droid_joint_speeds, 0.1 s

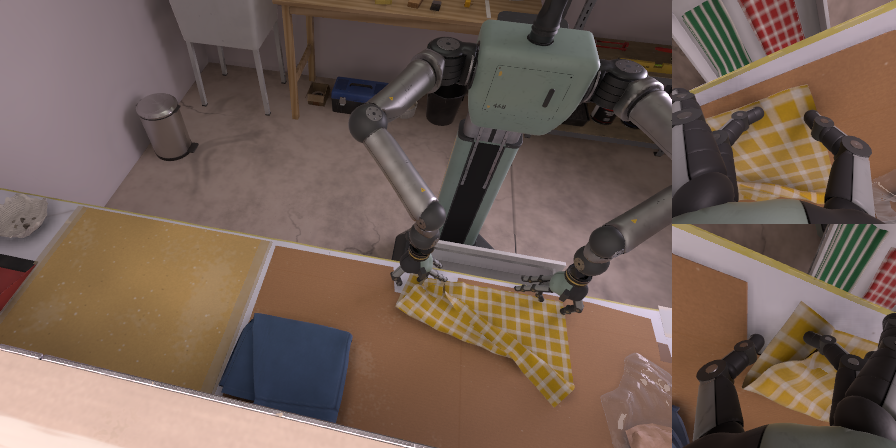R joints 89 33 -112 88 -68 -1 29, 557 -209 869, 1 -1 -100, -43 90 -1, 45, tips 0 -33 145, 23 102 129, 0 31 146, -23 101 131. L joints 92 34 -114 92 -67 0 34, 542 204 875, 0 1 -100, 41 91 1, 47, tips 0 33 145, 23 -99 132, 0 -31 147, -23 -102 129. Torso joints 788. Base. Camera 1230 -285 1979, -59 -14 -79, -23 97 1

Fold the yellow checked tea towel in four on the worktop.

[-0.01, -0.06, -0.02, 0.00, -0.02, -0.07, 0.06, 0.63, 0.000, 0.000, 0.000, 0.000, 0.000, 0.000, 0.000, 0.000, 0.000, 0.000, 0.000, 0.000, -0.01, -0.05, -0.01, 0.00, -0.03, -0.07, 0.06, 0.63, 0.000, 0.000, 0.000, 0.000, 0.000, 0.000, 0.000, 0.000, 0.000, 0.000, 0.000, 0.000, 0.000, 0.000, 0.000, 0.00]
